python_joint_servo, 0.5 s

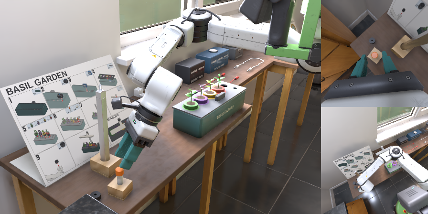R joints 9 96 -101 100 -111 59 56, 765 372 112, 37 34 -86, 68 -73 0, 44. Torso joints 346. Base. Camera 423 976 604, 33 -83 -44, -93 -38 2
arm.servo_j([0.157, 1.671, -1.762, 1.739, -1.946, 1.035, 0.979])
arm.gripper.move(0.044)
torso.move(0.346)
base.move(0.000, 0.000, 0.000)

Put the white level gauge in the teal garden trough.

arm.servo_j([0.119, 1.620, -1.791, 1.658, -1.969, 1.006, 0.950])
